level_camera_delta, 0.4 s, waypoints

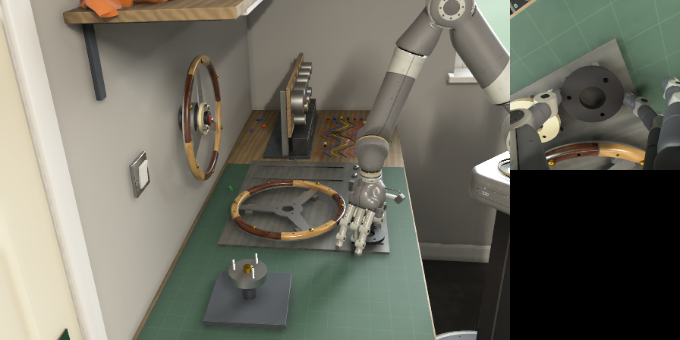R 281 848 1325, -2 100 -2, -64 -2 -77, 89, tips 0 -61 176, 30 105 171, 0 51 178, -30 106 171. Base. Camera 879, -2 43 90, 100 6 0

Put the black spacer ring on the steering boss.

R492450495500500500485t500526498i500493504m500465493r500491505
